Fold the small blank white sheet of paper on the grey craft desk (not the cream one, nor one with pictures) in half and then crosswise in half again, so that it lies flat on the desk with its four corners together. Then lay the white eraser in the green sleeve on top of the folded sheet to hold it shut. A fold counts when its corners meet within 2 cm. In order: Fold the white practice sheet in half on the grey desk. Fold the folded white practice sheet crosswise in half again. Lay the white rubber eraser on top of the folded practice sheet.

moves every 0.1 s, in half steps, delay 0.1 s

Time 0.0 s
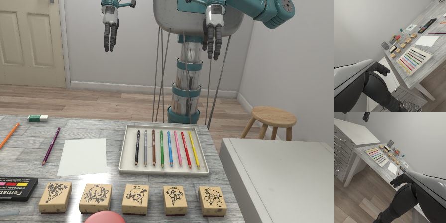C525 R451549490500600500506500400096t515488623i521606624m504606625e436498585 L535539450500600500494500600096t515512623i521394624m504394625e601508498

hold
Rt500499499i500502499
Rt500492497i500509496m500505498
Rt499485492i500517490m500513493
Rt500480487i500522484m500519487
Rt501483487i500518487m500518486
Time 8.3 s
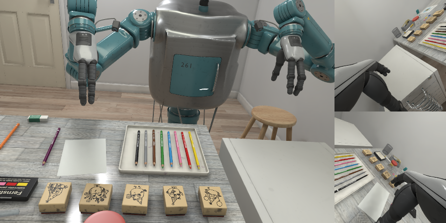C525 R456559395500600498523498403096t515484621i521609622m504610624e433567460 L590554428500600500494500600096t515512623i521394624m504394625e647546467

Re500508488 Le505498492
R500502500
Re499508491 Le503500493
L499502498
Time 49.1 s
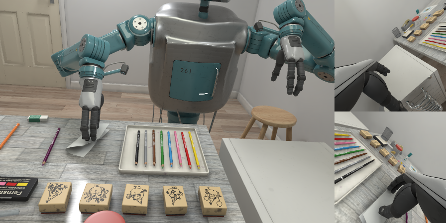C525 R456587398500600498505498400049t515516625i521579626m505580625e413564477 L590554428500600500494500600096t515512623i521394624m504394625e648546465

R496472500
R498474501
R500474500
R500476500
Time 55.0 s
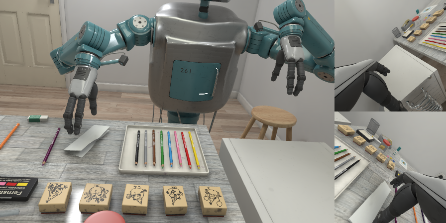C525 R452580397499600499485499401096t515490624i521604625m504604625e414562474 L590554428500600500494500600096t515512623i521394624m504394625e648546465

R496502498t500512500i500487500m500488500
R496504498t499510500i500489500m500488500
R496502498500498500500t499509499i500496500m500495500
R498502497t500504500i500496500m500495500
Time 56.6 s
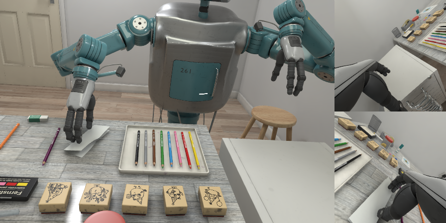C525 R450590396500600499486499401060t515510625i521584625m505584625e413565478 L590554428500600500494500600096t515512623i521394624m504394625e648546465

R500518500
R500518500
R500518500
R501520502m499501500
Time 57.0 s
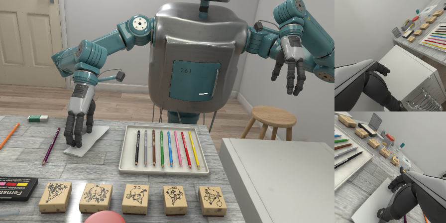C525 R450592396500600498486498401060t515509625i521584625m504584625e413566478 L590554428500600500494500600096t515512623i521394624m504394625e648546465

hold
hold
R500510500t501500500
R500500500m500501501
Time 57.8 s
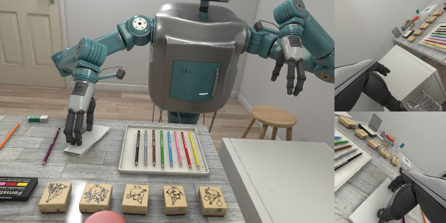C525 R450590396500600499486499401061t515509624i521584625m504585626e413565477 L590554428500600500494500600096t515512623i521394624m504394625e648546465

R500474500
R500472500
R500472500
R500474500
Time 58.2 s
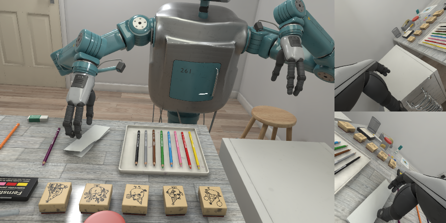C525 R450584396500600498486498401060t515509624i521584625m504585625e413563476 L590554428500600500494500600096t515512623i521394624m504394625e648546465

R500480500
R500486500
R500492500
hold
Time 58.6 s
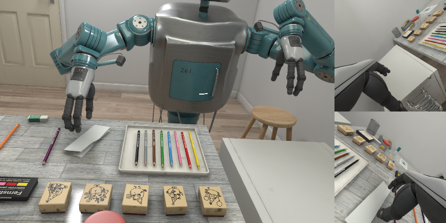C525 R450580396500600498486498401060t515509624i521584625m504585625e414562475 L590554428500600500494500600096t515512623i521394624m504394625e648546465

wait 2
Rt500499500i500503499
Rt500488500i500514497m500508499
Rt498473496i500530491m500519497
Rt499464489i500538485m500536489
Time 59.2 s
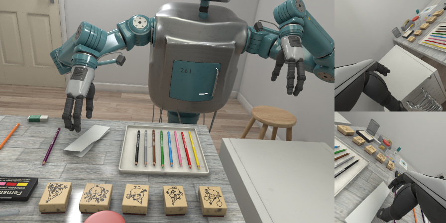C525 R450580396500600498486498401073t515503625i521593624m504589624e414562475 L590554428500600500494500600096t515512623i521394624m504394625e648546465

Rt501467483m500536486
Rt502479486m500524489
Rt500490492i500508495
Rt500493494m500505496
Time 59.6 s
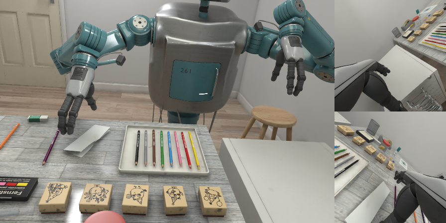C525 R450580396500600498486498401096t516469612i521626610m504626611e414562475 L590554428500600500494500600096t515512623i521394624m504394625e648546465

hold
R502504499t500499498
R506518499500508500500
R513536499500514500500t500499499
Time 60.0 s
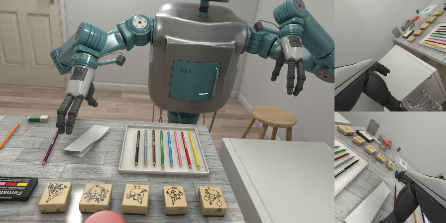C525 R451581396500600498486498401096t515464607i521630608m504630608e414563474 L590554428500600500494500600096t515512623i521394624m504394625e648546465

R515554498499518503500
R515562498499518503500
R509558499500510500500
R504544500
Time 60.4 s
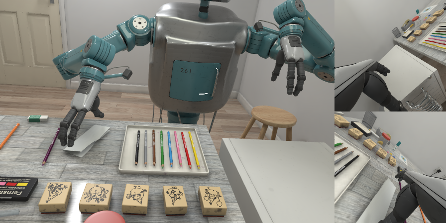C525 R453592396499600498474498403096t515463606i521630607m504630608e417569475 L590554428500600500494500600096t515512623i521394624m504394625e648546465

R500528500500500500500
R500516500
hold
hold
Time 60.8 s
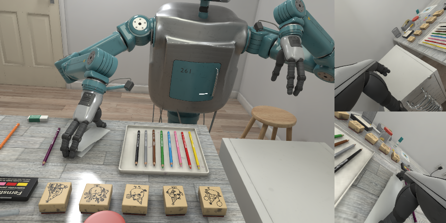C525 R454597396499600499474498404096t515463606i521630607m504630608e417570475 L590554428500600500494500600096t515512623i521394624m504394625e648546465

Rt500501501i500498502
R500500500t500506506i500492506m500494505
R500498500t500512510i500486510m500488510
R500498500t500512510i500485511
R500500500t500512508i500486509m500487509
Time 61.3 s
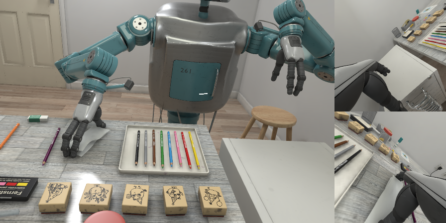C525 R454596395499600498474498404096t515467611i521621615m504625614e417570475 L590554428500600500494500600096t515512623i521394624m504394625e648546465

Rt500501501i500501498m500485509
R499506503t500496495m500485508
R499506503t500495495i500505496m500484508
Rm500482506
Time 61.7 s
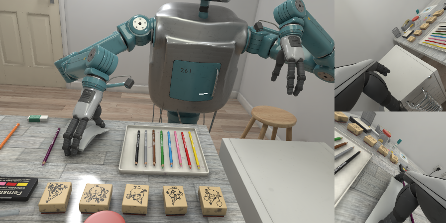C525 R453594395499600496474496404096t515466609i521622614m504619620e417569475 L590554428500600500494500600096t515512623i521394624m504394625e648546465

R500508504m500481505
Rm500481504
R500508504
hold
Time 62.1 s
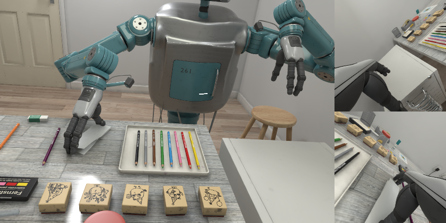C525 R453594395498600495474495404096t515465608i521622614m504611623e417569475 L590554428500600500494500600096t515512623i521394624m504394625e648546465

hold
Rm500489502
R502510503
hold
hold
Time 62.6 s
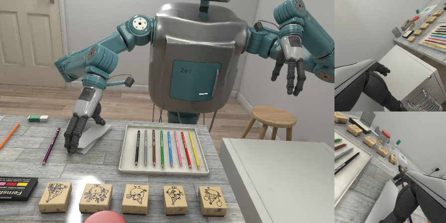C525 R454593395498600496474496404096t515465608i521622614m503607624e417569475 L590554428500600500494500600096t515512623i521394624m504394625e648546465

hold
Rm501501500
Rt500509507i500492504m501498501
Rt501519511i499485506m501493501
Rt501527513i499479507m501488502
Rt501527510i499482506m501485503
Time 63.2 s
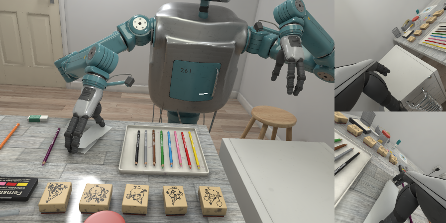C525 R454593395498600496473496404096t516476616i521611618m504607623e417569475 L590554428500600500494500600096t515512623i521394624m504394625e648546465

Rt501523508i500487505m500485503
Rt501524505i500488504m500484501
Rt500529504i500482506m500479499
Rt500532503i500482505m500480498
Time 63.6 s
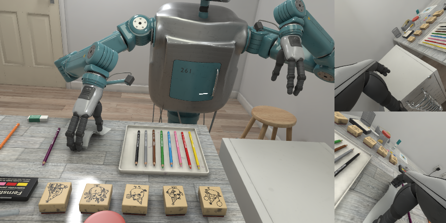C525 R454592395499600498474498404089t516491623i520595625m504596625e417569474 L590554428500600500494500600096t515512623i521394624m504394625e648546465

Rt500531503i500485503m500484499
Rt501526502i500487500
Rt502528499i500484496m500488498
Rt502525498
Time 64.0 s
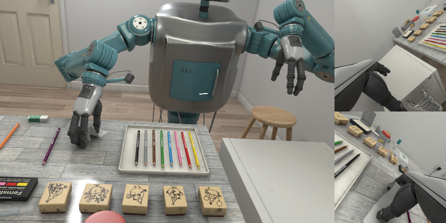C525 R454592396500600499474499404053t514509626i520578628m504578624e417569474 L590554428500600500494500600096t515512623i521394624m504394625e648546465

Rt503531492i500485494m501483497
Rt503529491i500487496m501485499
Rt504529489i500481494m501479498
Rt503516493
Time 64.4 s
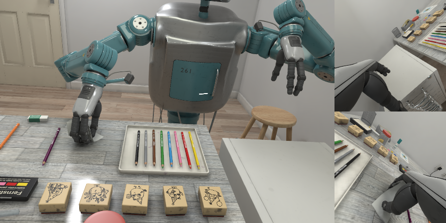C525 R454593395500600499474499404007t516538620i520561622m505560622e417569474 L590554428500600500494500600096t515512623i521394624m504394625e648546465

Rt502511496i500488497m500487498
Rt501509497i499490498m500490498
Rt501505499i500494499m500492499
Rt500501500i500497500m500493499
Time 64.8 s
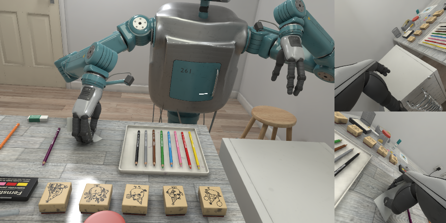C525 R454593395499600498473498404000t516538621i521556623m505552624e417569474 L590554428500600500494500600096t515512623i521394624m504394625e648546465

Rt500499501i500498500m499494499
Rt500497502i500500501m499495500
Rt500496502
Rt500496502i500501501
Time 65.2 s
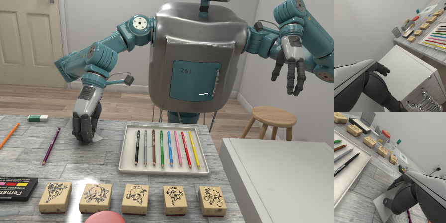C525 R454592395499600497474497404001t516536622i521556623m504549624e417569474 L590554428500600500494500600096t515512623i521394624m504394625e648546465

Rm500497500
Rt499495502
R499502498500500500500
R498508501t499488503i501509502m500509503
R500514504502500499500t499471503i501530503m499535505
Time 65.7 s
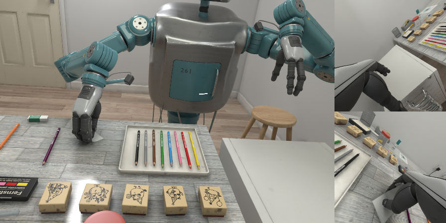C525 R454592394499600497473497404006t516533624i521559625m503549626e417569474 L590554428500600500494500600096t515512623i521394624m504394625e648546465

R501518509t500455499i500545499m500551501
R500520504t500457497i499537497m500550498
Rt501462492i499524495m501539494
Rt501476491m502527494
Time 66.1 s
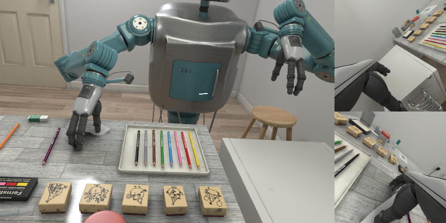C525 R454592395500600497473497404096t515488622i521604624m503600626e417569475 L590554428500600500494500600096t515512623i521394624m504394625e648546465

Rt501484493m502522492
Rt501493496m501514494
Rt500499499m500505498
Rt500504502i501501500m499492504
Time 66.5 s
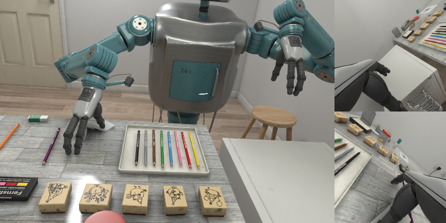C525 R454594395500600498473498404096t516472616i521608623m505621618e417569475 L590554428500600500494500600096t515512623i521394624m504394625e648546465

Rt500506502m499489505
Rt500508503m499491504
Rt500509502m500494502
Rt500508503m500494502
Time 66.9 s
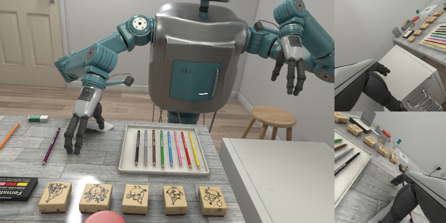C525 R454593395500600497473497404096t516479618i522609623m504613623e417569475 L590554428500600500494500600096t515512623i521394624m504394625e648546465

Rt500508502m500494502
Rt501507502m500494502
Rt502507502m500494502
Rt502504502
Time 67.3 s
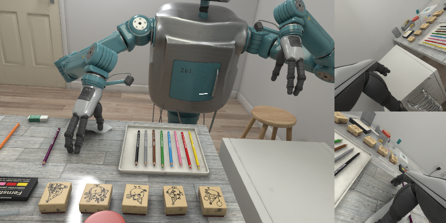C525 R454593395500600498473498404096t516486620i522609623m504610624e417569475 L590554428500600500494500600096t515512623i521394624m504394625e648546465

Rt501502501
Rt501499501
Rt500498500
Rm500496500
hold
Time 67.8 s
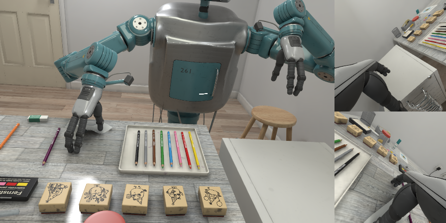C525 R454593395500600498473498404096t516484621i522609623m504608624e417569475 L590554428500600500494500600096t515512623i521394624m504394625e648546465

Rm499497500
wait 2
R501502502t499502502i499494503m500496502
R501496502t499508504i499488503m500492502
R501486502t499511503i500487502m500490501
R499478503t499513502i500489500m500488500
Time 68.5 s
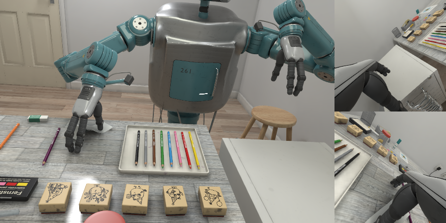C525 R454592395500600498473498404096t516487623i521600626m504603625e417569474 L590554428500600500494500600096t515512623i521394624m504394625e648546465

R498470501i500494499m500488500
R500466500500502500500t500509500i500493499m500489500
R500462504500510500500i500496500m500495500
R498462513500518500500t500506500i500496500m500497500
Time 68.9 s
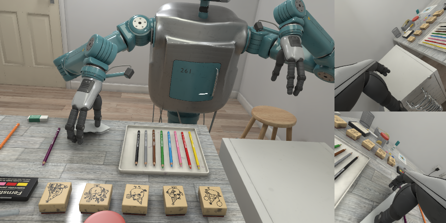C525 R454586396500600498472498404074t515500624i521590625m504589625e418567472 L590554428500600500494500600096t515512623i521394624m504394625e648546465

R497470518500526500500t500502500i500499500m500499500
R499482522501532502500t500512501i500492500m500495500
R499488522501534502500t500503500i500499500m500499500e507490484
R497490523502534499500t500508500i500496500m500498500e499480487
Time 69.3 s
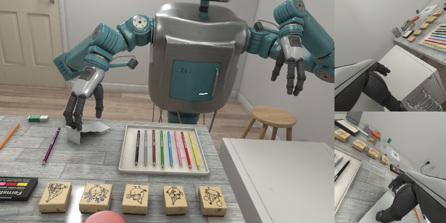C525 R453580400499600499454498411062t515508625i521584625m504585625e419565469 L590554428500600500494500600096t515512623i521394624m504394625e648546465

R496490521502530499500t500497500i500503500m500502500e496474489
R497492518500526500500e497474490
R498492513501518502500e494472494
R500496507500512500500e493472497
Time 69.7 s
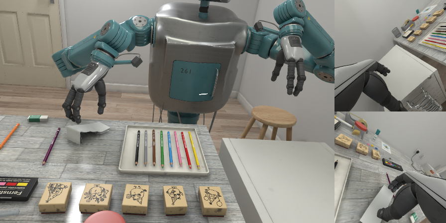C525 R453578404499600499437498423064t515508625i521586626m504586625e418560467 L590554428500600500494500600096t515512623i521394624m504394625e648546465

R499498503
R501500502502502499500
hold
hold
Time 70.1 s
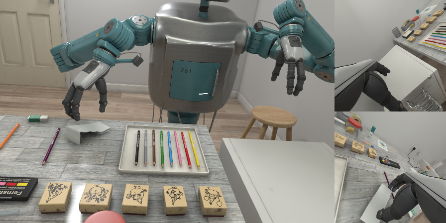C525 R453578405499600500434499425065t515507625i521586626m504587625e418558467 L590554428500600500494500600096t515512623i521394624m504394625e648546465

hold
R497506495498494501500e492494507
R497512490498490501500e487490513
R496514489500488500500e485488514
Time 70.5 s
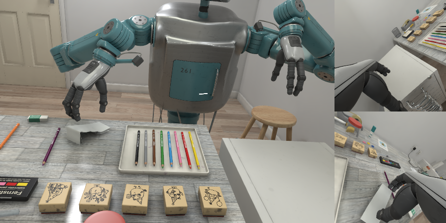C525 R452579404498600499436498424065t515507625i521586626m504587625e416557468 L590554428500600500494500600096t515512623i521394624m504394625e648546465

R497512490499488498500e487490513
R499514494e490496511
R499514498500496500500
R501512502
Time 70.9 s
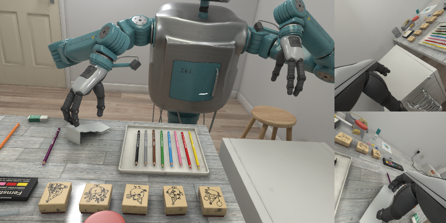C525 R452582402499600499441498419065t515507625i521586626m504587625e415556470 L590554428500600500494500600096t515512623i521394624m504394625e648546465

R503508505
R506506506
R508504509
R509506511
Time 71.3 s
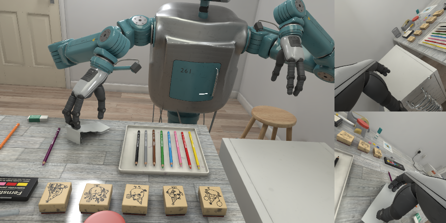C525 R453583403499600499441498419065t515507625i521586626m504587625e414556470 L590554428500600500494500600096t515512623i521394624m504394625e648546465

R510506513
R508508514
R507508512
R504506507
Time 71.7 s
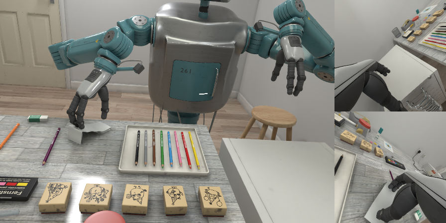C525 R454584406499600499441498419065t515507625i521587625m504587625e414557471 L590554428500600500494500600096t515512623i521394624m504394625e648546465

hold
hold
R503494501
R503486501
